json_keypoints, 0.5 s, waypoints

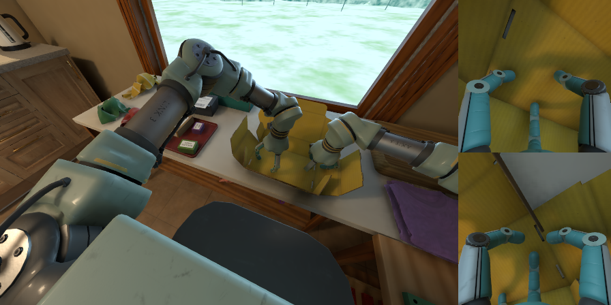R 576 -142 21, 25 -1 -97, -86 -47 -22, 36, tips 0 -26 133, 24 15 133, -22 11 132. L 528 28 18, 0 0 -100, 85 -53 -1, 74, tips 0 44 147, 39 -22 147, -39 -23 147. Base. Head 23 49. Camera 94 30 523, 61 26 -75, 39 -92 0
{"right": {"points": [545.7, -140.3, 137.4, 599.9, -128.4, 27.3, 551.6, -154.8, 15.2], "thumb": [0.0, -25.8, 133.5], "index": [24.1, 15.2, 132.6], "middle": [-21.5, 11.3, 132.4]}, "left": {"points": [528.7, 27.5, 137.7, 568.0, 3.2, 17.5, 488.6, 52.9, 18.0], "thumb": [0.0, 44.3, 147.1], "index": [38.6, -22.5, 146.9], "middle": [-39.4, -23.0, 146.7]}, "base": [0.0, 0.0, 0.000], "head": [0.401, 0.848]}

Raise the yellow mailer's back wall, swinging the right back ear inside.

{"right": {"points": [613.9, -162.6, 177.8, 650.8, -149.4, 60.2, 595.9, -177.5, 56.1], "thumb": [0.0, -28.6, 133.0], "index": [25.2, 14.3, 132.8], "middle": [-24.2, 13.2, 132.6]}, "left": {"points": [529.0, 28.8, 125.4, 567.7, 4.2, 5.5, 490.3, 52.7, 5.4], "thumb": [0.0, 45.2, 147.1], "index": [37.8, -20.2, 148.4], "middle": [-38.4, -17.6, 147.6]}, "base": [0.0, 0.1, 0.000], "head": [0.400, 0.848]}
